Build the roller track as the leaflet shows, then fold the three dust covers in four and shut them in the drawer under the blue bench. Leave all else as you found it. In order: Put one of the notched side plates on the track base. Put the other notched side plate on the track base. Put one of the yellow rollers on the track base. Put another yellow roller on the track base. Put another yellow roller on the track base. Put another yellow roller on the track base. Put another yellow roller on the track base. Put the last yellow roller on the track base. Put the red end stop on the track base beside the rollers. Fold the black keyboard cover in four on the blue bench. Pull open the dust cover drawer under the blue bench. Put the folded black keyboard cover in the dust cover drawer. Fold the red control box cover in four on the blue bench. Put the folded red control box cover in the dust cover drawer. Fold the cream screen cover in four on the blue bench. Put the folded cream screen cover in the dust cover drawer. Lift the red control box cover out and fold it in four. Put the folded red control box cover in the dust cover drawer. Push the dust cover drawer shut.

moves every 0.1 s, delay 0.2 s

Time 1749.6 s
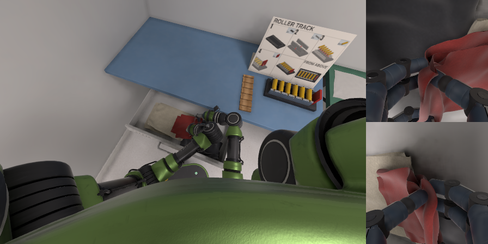C566 R529694340460589522579545460000t500493642i512509645m488508644e552652235 L520694317501599515411494545000t500506641i512493644m488492644e465652252 E491566

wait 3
R500495500e500496501 L499495499e500495500
R500488500e500489501 L499488499e500489500
R500479500e500481501 L499479499e500480500
R500471500e500475501 L500471499e500475500
R500465500e500472501 L500466498e501472500
R500466500e500471501 L500466498e501471500
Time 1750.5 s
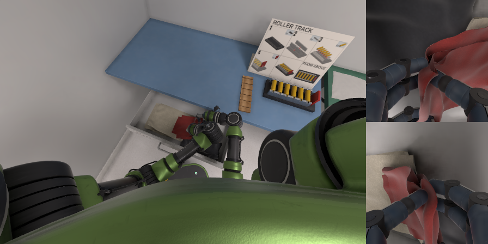C566 R520695338460589522579545460000t500493642i512509645m488508644e542654233 L510695315501599515411494545000t500506641i512493644m488492644e454654250 E491566

R499468500e500471501 L499468499e500471500
R499469500e500471501 L499468499e500471500
R499469500e500471501 L499469499e500471500
R500470500e500471501 L499470499e500471500
R500471500e500471501 L499471499e500471500
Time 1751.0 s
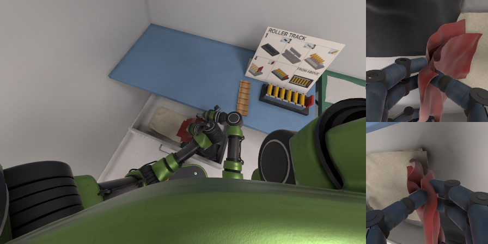C566 R527691335460589522579545459000t500493642i512509645m488508644e549652231 L517691313501599515411494545000t500506641i512493644m488492644e462652248 E491566

R500472500e500471501 L500471499e500471500
R499471500e500471500 L500471498e500471500
R499472500e500471500 L500472498e500471499
R499476499e500471500 L499476498e499471499
R500484499e500478500 L499484499e499478499
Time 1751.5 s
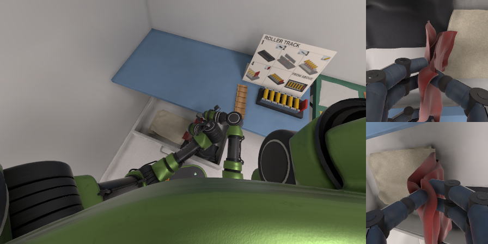C565 R526690337460589521580545460000t500493642i512509645m488508644e549651233 L516690315500599515410494544000t500506641i512493644m488492644e462650250 E491566

L499491499
hold
R499498500
hold
hold
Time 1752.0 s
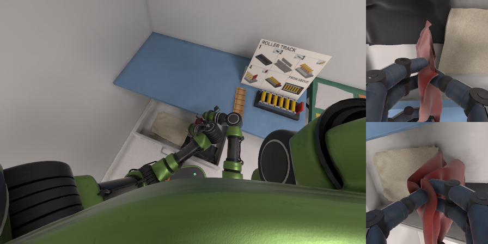C566 R525694336460589522579545460000t500493642i512509645m488508644e547652232 L515694314501599515411494545000t500506641i512493644m488492644e459652249 E491566

hold
hold
hold
R498495501501502500500 L496495500502502501500
R496491502501504499500 L492491502504504501500
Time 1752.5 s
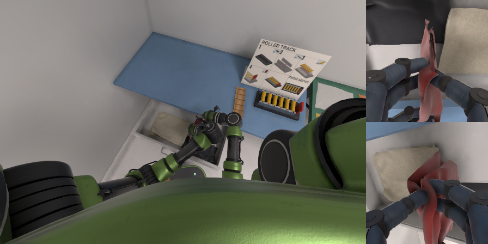C566 R528698338460589522579545459000t500493642i512509645m488508644e550656233 L518698315501599515411494545000t500506641i512493644m488492644e462656251 E491566

R494488502501506499500 L489488503505506501500
R493486503502507499500 L488487504505506501500
R492486503502507499500 L488487504506507502500
R493486503502507499500 L488486504506507502500
R493487503501507499500 L488487505506507502500
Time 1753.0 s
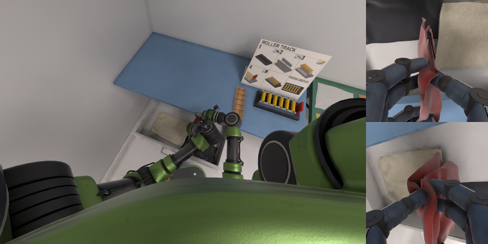C566 R526695339462589525577545455000t500493642i512509645m488508644e550655232 L515695317501598519414491550000t500506641i512493644m488492644e460656250 E491566

R493487503501507499500 L488487504506507501500
R495490502 L491490503
R497493501501503500500
L497496500m500518491
hold
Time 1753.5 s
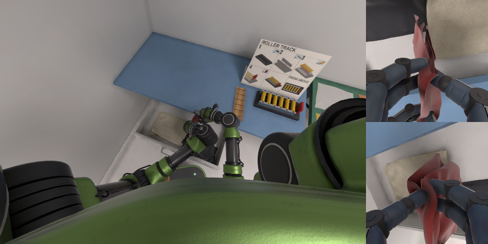C566 R521687338466589529574545450000t500493642i512509645m488508644e549651227 L508687317501597526418485556000t500506641i512493644m488492644e453653245 E491566

hold
hold
hold
hold
hold
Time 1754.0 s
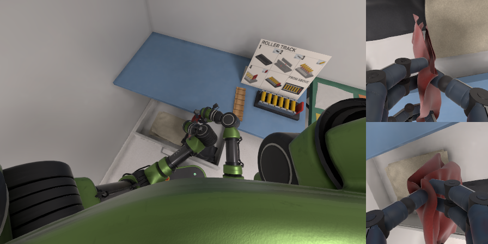C566 R524690340466589530573545449000t500493642i512509645m488508644e552655229 L511690319501596526419485556000t500506641i512493644m488492644e455657247 E491566

hold
hold
hold
hold
hold
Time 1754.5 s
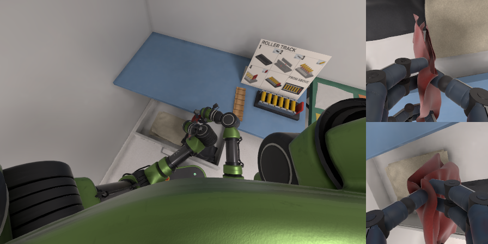C566 R521686339466589530573545449000t500493642i512509645m488508644e549651227 L508686318501596526419485556000t500506641i512493644m488492644e453653245 E491566

hold
R496503501 L496502500500500500500
R492506502499500499500 L492505501499499500500
R489508503499499499500 L489508502498499500500
R488509504498499499500 L488509502497499499500
R488509504 L488510502497499499500
R488509504499499498500 L488510502497499499500
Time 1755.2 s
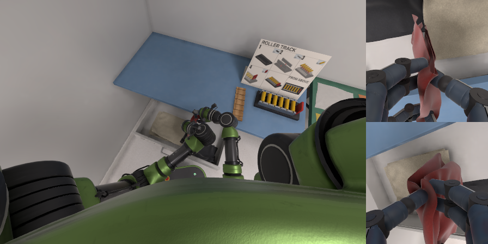C566 R519688339466590529574544449000t500493642i512509645m488508644e550651228 L506688318500597525418486556000t500506641i512493644m488492644e452654245 E491566

R487509504499499498500 L487509503498499499500
R487509504499499498500 L486509503498499499500
R486509505499499498500 L485509503498499498500
R485508505 L485509504
R484508506499499498500 L485508504499499498500
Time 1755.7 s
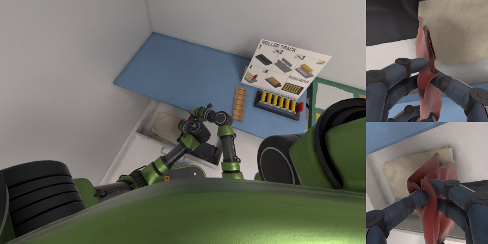C566 R514692341468591526576542449000t500493642i512509645m488508644e552652231 L501692320501598521417489555000t500506641i512493644m488492644e450654244 E491566

R484508506 L484508504499499498500
R484509505499499498500 L484508504498499498500
R484509505 L484509504
R484508506499500498500 L484509504498500498500
R485508506 L484509504
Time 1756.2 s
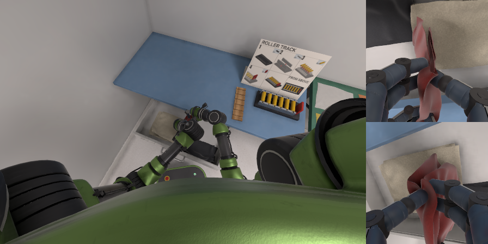C566 R511699345469592525577539450000t500493642i512509645m488508644e556656237 L499699324504598519416493554000t500506641i512493644m488492644e450658244 E491566

R485508506499500498500 L484508504499500498500
R485509505 L484509504499499498500
R484509505499499498500 L484509504498499498500
R485509505499499498500 L484509504498499498500
R485509506499499498500 L485509504498500497500
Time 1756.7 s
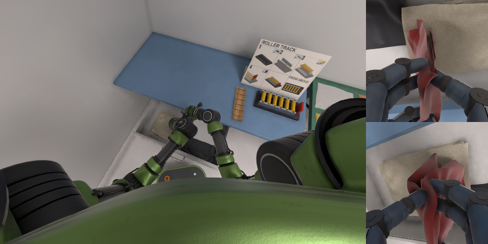C566 R506703347471593523578537449000t500493642i512509645m488508644e557657241 L493703326506598517416496554000t500506641i512493644m488492644e448658243 E491566

R485510505498499498500 L485510504498499497500
R486511505498499497500 L486511503498499497500
R485511505498499497500 L486511503498499497500
R486510505499500497500 L486511503498499497500
R486511505499500497500 L485511504498499497500
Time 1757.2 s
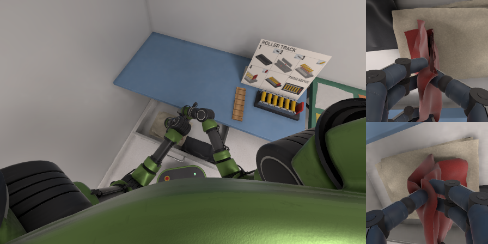C566 R500707349474594520580533449000t500493642i512509645m488508644e556658247 L488707328509599514415501553000t500506641i512493644m488492644e447658242 E491566

R486510505499499497500 L485511504498499497500
R486511505498499497500 L485511504498500497500
R485511505498499497500 L485511504498500497500
R485511505498499497500 L486511504498499497500
R485511505499499497500 L486511503498499497500
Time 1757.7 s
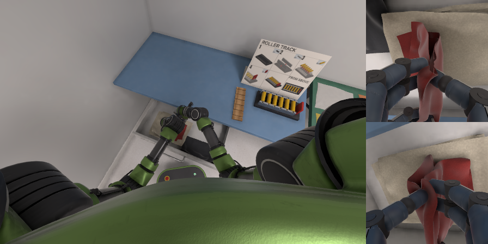C566 R495711351478596518581528449000t500493642i512509645m488508644e555658252 L483711330513599511415506553000t500506641i512493644m488492644e446658241 E491566

R486510505499499497500 L486511503498499497500
R486511505499500497500 L486511503498499497500
R486510505498500497500 L485511504498499497500
R486510505498500497500 L486511504498499497500
R486510505498499497500 L485510504498499497500
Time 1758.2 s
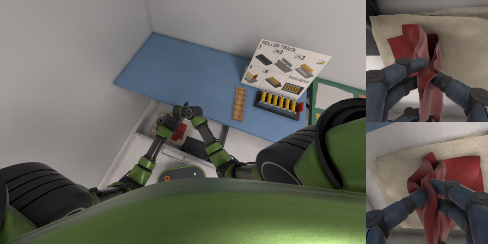C566 R489716353481597516583524450000t500493642i512509645m488508644e552658258 L478716331517598508415511551000t500506641i512493644m488492644e445658240 E491566

R486510506499499497500 L486509504498499497500
R486509505498499497500 L485509504499500497500
R486508505498499497500 L486509504499500497500
R486508505498500496500 L486508504499500497500
R486507506498500496500 L486508504498499497500
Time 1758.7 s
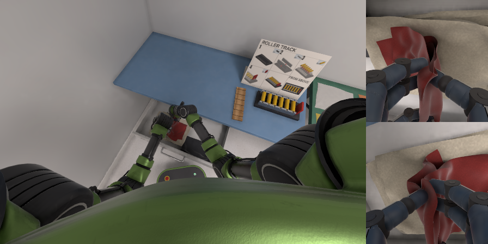C566 R484720355485598513584519450000t500493642i512509645m488508644e549658263 L473720333521598505415516550000t500506641i512493644m488492644e445658241 E491566

R486508506499500496500 L486508504498499497500
R486508506499500497500 L485508504498499497500
R486508505498499497500 L485508504499500497500
R486507505498499497500 L485508504499500497500
R486507505498499496500 L485508504499500497500
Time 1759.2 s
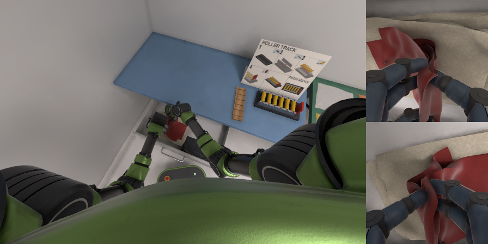C566 R479723357490599510585514450000t500493642i512509645m488508644e545657269 L468723335525597503415521549000t500506641i512493644m488492644e445658242 E491566

R486507506498500496500 L486507504498499497500
R486508506498500496500 L486507504498499497500
R485507506498500497500 L486508504498499497500
R486507506499500497500 L486508505499500497500
R486508505499500497500 L485508504499500497500
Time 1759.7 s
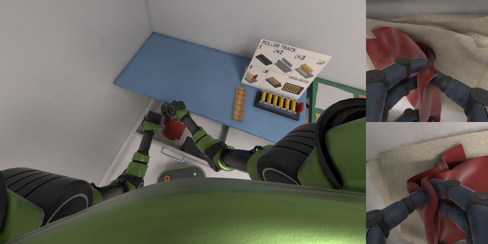C566 R474727360495600507586508450000t500493642i512509645m488508644e540655276 L463726337529596501416525548000t500506641i512493644m488492644e446658244 E491566

R487507505499500497500 L486507504499500497500
R490505503499500497500 L489505502
R494502502
hold
hold
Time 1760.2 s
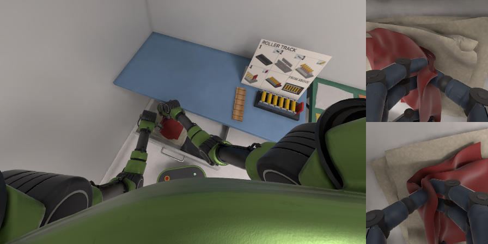C566 R469729361499600505586504450000t500493642i512509645m488508644e534652282 L458729339533594499417529548000t500506641i512493644m488492644e445658246 E491566

hold
R498501501499499498500 L498501500499499497500
R496502503498499495500 L495503501497499494500
R493503504497499493500 L493504502496499492500
R492504504497499492500 L492504502495499492500
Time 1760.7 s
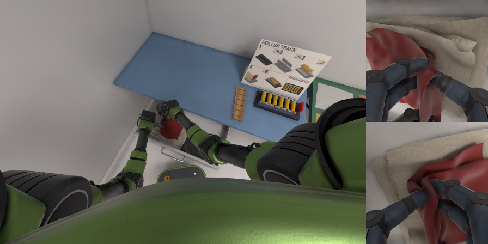C566 R468730362500600504587502450000t500493642i512509645m488508644e533652283 L457730339534594498417531547000t500506641i512493644m488492644e445658247 E491566

R492504503497499492500 L492504502495499492500
R492503503497499492500 L492504502496499492500
R492503503498499493500 L492503502497499493500
R492502502498499494500 L491503501498498494500
R492502502499499495500 L491503501498498495500
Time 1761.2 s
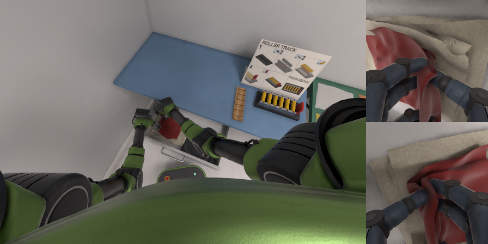C566 R465732363510599500587491452000t500493641i512509645m488508645e527647289 L455732340544590493421542544000t500506641i512493644m488492644e445657251 E491566

R492502503499498495500 L491503501499498495500
R492503503499498495500 L492503502499498496500
R492502503499499496500i500480490 L492503501499499496500
hold
hold
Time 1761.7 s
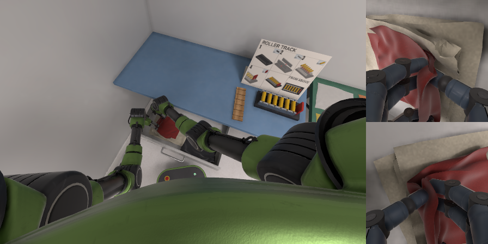C566 R462733364517599498587484454000t500493641i512510645m488508645e520642295 L452733341550586492423549541000t500506641i512493644m488492644e444657254 E491566

R500500500
hold
hold
hold
hold
